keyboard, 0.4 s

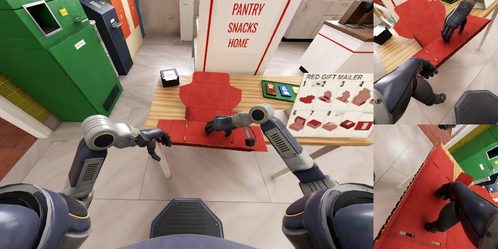R 155 527 351, 2 98 21, -98 -2 18, 77, tips 14 0 124, 20 93 125, 4 93 125, -13 94 122, -27 93 108. L -93 452 221, 29 93 -24, -44 -9 -89, 55, tips 15 -12 124, 21 -82 125, 4 -82 126, -12 -83 122, -27 -82 111. Base. Head 0 52. Camera 1344, 0 79 62, 100 0 0

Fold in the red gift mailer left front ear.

R> x1 L> f49 s6 i1 e1 x1
